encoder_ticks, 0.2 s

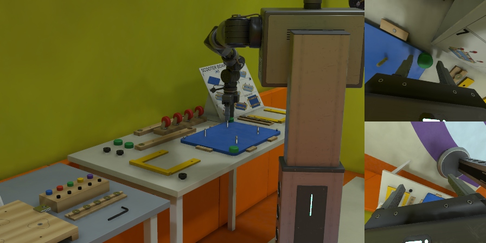R joints 128 34 -125 121 -65 20 -102, 462 -259 342, 0 0 -100, -100 -5 0, 110. L joints 81 15 -125 50 -54 16 23, 635 269 41, 0 0 -100, 94 -34 0, 60. Torso joints 854. Base. Camera -1859 338 727, 96 7 -28, 7 -100 0
3502,2438,628,3420,1313,2280,892,110,2972,2218,620,2614,1431,2233,2308,60,854,0,0,2048

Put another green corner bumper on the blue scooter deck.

3502,2438,628,3421,1313,2280,894,110,3012,2268,643,2708,1406,2201,2330,60,854,0,0,2048
